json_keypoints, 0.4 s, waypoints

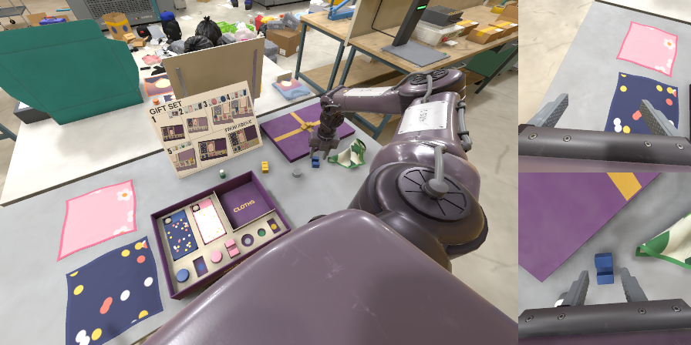R 372 -624 52, 0 0 -100, -74 -67 0, 48. L 411 401 237, 64 0 -77, 0 -100 0, 110. Base. Head -41 53. Camera 110 -51 699, 45 -39 -80, -66 -75 0
{"right": {"points": [371.4, -624.3, 171.6, 397.0, -601.3, 51.7, 346.7, -646.8, 51.4]}, "left": {"points": [333.9, 401.0, 329.4, 411.1, 336.3, 237.3, 410.8, 466.3, 237.5]}, "base": [0.0, 0.0, 0.000], "head": [-0.718, 0.927]}

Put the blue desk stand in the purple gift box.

{"right": {"points": [370.6, -622.2, 150.3, 395.0, -600.2, 30.4, 347.0, -643.7, 30.2]}, "left": {"points": [333.8, 401.1, 329.3, 411.0, 336.4, 237.3, 410.7, 466.4, 237.5]}}
